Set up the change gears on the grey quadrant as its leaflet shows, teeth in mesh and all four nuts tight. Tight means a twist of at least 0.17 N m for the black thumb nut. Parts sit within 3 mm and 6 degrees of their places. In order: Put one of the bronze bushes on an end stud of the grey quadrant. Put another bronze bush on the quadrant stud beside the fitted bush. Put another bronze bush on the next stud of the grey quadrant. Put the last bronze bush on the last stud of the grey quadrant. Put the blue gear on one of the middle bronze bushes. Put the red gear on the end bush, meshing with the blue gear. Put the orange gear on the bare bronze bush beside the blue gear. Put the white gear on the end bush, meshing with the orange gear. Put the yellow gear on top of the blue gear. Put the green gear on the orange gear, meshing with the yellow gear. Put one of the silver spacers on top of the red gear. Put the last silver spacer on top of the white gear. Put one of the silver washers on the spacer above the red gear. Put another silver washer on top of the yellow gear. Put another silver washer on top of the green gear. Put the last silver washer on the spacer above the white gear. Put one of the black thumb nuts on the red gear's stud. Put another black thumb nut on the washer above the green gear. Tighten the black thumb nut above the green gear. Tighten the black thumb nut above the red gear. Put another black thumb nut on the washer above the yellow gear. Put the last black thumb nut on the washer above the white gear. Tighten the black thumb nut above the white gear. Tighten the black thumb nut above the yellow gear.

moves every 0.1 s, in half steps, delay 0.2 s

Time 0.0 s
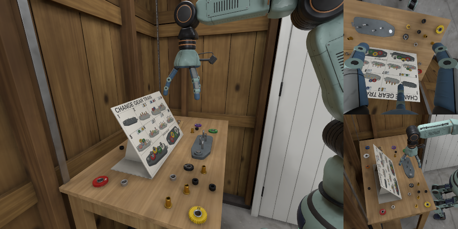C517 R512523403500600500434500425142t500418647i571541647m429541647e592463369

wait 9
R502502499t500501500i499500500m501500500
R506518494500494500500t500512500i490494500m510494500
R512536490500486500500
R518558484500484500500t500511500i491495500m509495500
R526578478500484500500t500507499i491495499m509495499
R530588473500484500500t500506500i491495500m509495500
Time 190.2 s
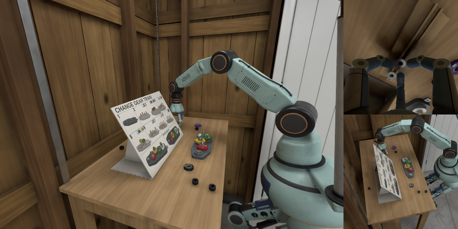C517 R505596507500600500598500479030t500477632i520511632m480511632e559496450

Ri501501501
R500506500t500500501m499501502
Ri501502502
Rt500505500i497500502m503499502
Rt500505500i497499502
Rt500505500
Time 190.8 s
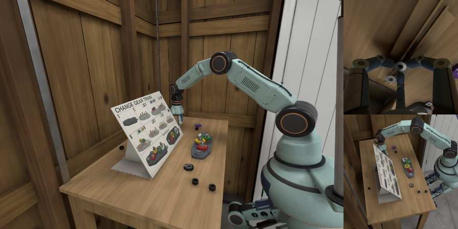C517 R505597507500600500598500479030t500477633i520511631m480511631e559497450

Rt500504500i496499501m504498501
Ri496499501
Rt500501499i497499499m503499499
Rt500501498i496498498m504498498
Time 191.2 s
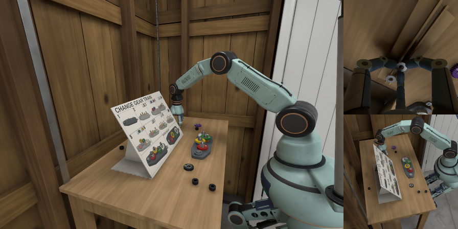C517 R505597507500600500598500479021t500483633i517509632m484509632e559496450

hold
hold
Rm503499499
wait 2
R498498501
R498488501
R501474502
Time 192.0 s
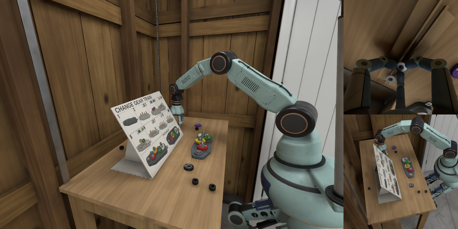C517 R505597507500600500598500479021t500482632i517509631m484509631e559496450

R506460498t500502499i496498498m504498498
R519454492i496498497m505498497
R534454483t500503499i495497497m506497497
R544466462t500504498i494497496m507497496
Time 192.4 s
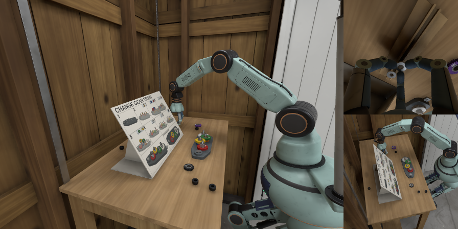C517 R506592507500600500598500479021t500482632i516509632m484509632e560494449

R547480441i493497496
R544488428t500505497i493496495m508496495
R541488428i492496495
R541488428t500506496i491495494m509495494
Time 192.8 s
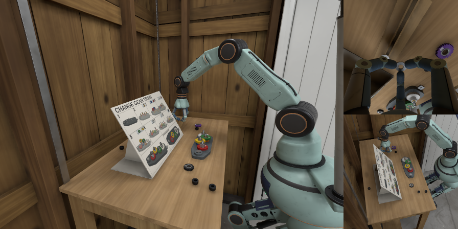C517 R514585499499600500598501479020t500482632i516509632m484509632e567483442

R540488426m510495493
R541488423t500507496i490495493m511495493
R540488426i489494493
R540488426t500508495i489494492m512494492
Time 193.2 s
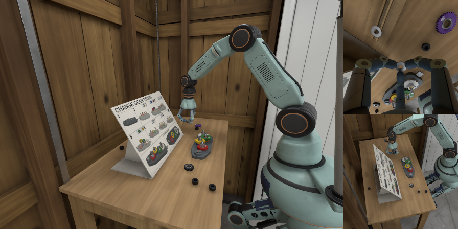C517 R523582483499600501598501479020t500482632i516509632m484509632e575472431

R540490426
R539490427
R539488427
R536488431
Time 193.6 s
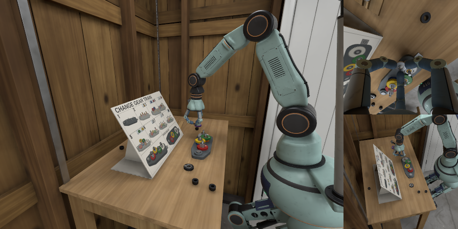C517 R533580465499600501598501479020t500482632i516509631m484509632e586463417

R533490438
R526494452497498499500i489494493
R519496466t500507496
R508498483
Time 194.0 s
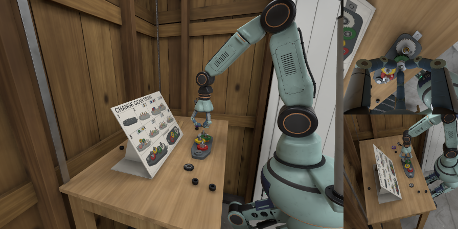C517 R540577451500600501598501479020t500482632i516509631m484509632e595459409

hold
R500500500
hold
hold
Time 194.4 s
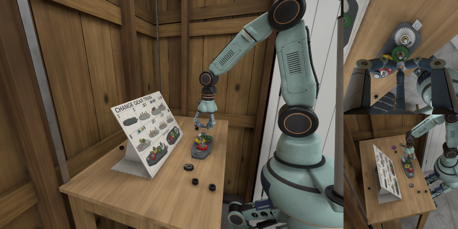C517 R542577448500600500598500480020t500482632i516508632m484508632e597459408

R500510500
R498520501
R498526501i490494493m511495492
R498528501
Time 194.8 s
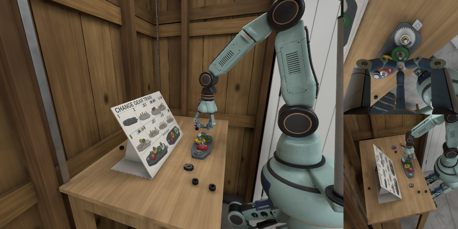C517 R542579448500600500598500480020t500482632i516508632m484508632e595459409

R500524500
R500518500
R500512500
R500512500
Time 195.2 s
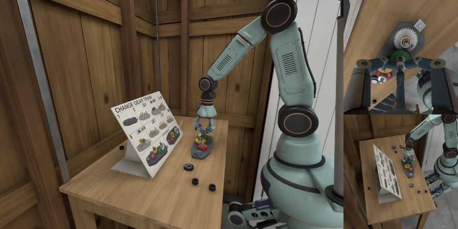C517 R542584448500600499598500480020t500482633i516508632m484508631e592460411

R500512500
R500512500
R500512500
R500514500
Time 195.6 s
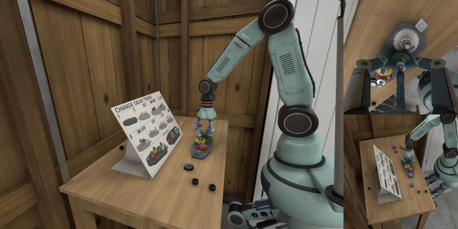C517 R542587448500600499598500480020t500482633i516508632m484508631e590461412

R500514500
R500512500
hold
hold
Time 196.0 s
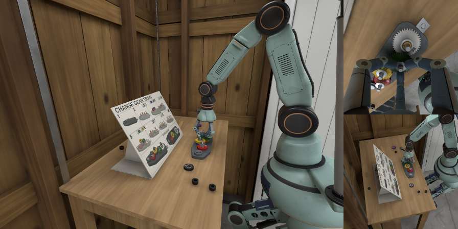C517 R542590448500600499598500480020t500482633i516508632m484508631e588462414

Rt500506497i492495495m508496495
Rt500502499i497498499m503498499
Rt500499500i501501500m499501500
Rt500497500i503502500m497502500
Rt500495500i504502500m496502500
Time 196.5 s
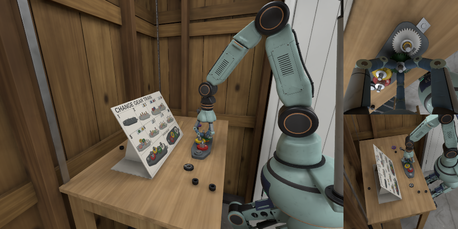C517 R542590448500600500598500480020t500482633i516508632m484508632e588462414

Rt500496500i503502500m497501500
Rt500497500m498501501
Ri501501501m499501501
hold
